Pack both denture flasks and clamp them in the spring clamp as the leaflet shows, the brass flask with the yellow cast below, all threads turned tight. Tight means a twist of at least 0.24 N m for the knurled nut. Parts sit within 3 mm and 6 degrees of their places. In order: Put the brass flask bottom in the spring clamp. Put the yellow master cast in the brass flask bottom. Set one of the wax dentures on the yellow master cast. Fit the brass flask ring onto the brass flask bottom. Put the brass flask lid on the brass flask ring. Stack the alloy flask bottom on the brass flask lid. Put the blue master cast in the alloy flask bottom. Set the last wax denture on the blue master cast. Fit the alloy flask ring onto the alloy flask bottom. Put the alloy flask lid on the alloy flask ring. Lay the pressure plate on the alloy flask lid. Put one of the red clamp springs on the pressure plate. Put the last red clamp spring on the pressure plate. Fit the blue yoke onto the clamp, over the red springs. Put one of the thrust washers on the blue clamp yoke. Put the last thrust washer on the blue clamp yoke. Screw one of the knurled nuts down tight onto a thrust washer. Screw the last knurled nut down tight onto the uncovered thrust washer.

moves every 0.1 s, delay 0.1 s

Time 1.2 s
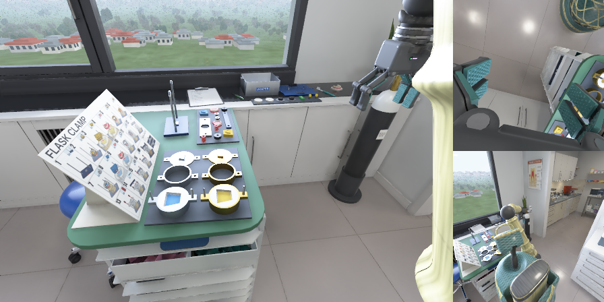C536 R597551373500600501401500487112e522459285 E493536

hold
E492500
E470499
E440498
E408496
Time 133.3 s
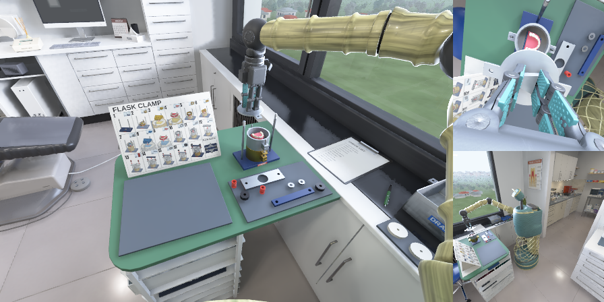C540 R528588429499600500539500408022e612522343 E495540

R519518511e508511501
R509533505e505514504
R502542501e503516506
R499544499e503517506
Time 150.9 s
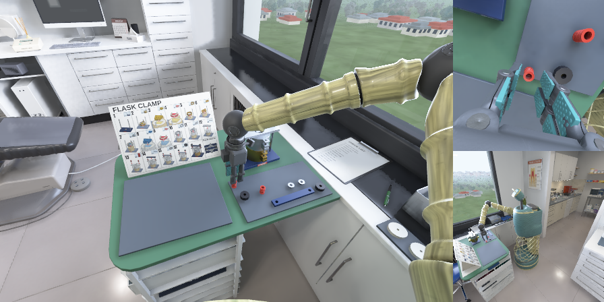C540 R508646387500600500535500406034e608534350 E495540

R500522499
R500513499
hold
R499501500
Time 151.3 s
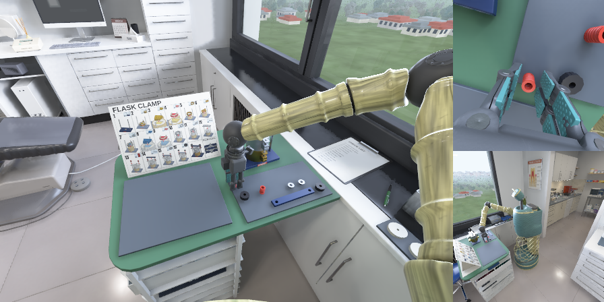C540 R508652387500600500535501406034e607538352 E495540

hold
hold
R500499500500500500477
hold
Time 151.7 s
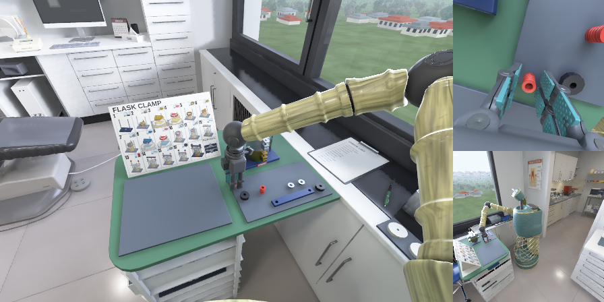C540 R508653387500600500535501406030e607538352 E495540

hold
hold
hold
R500500499500500500494
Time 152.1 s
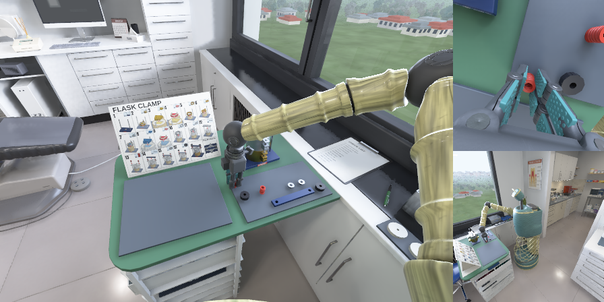C540 R508652387500600500535501406015e607538352 E495540

hold
hold
hold
R499493500
R500484501
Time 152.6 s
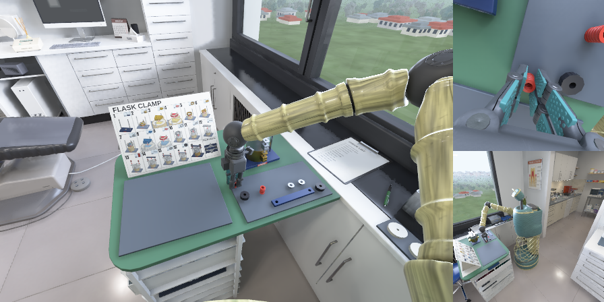C540 R508652387500600500535501406015e607537352 E495540

R501471504e506489493
R502461508e508486491
R504455514e506483490
R505452520e505483490
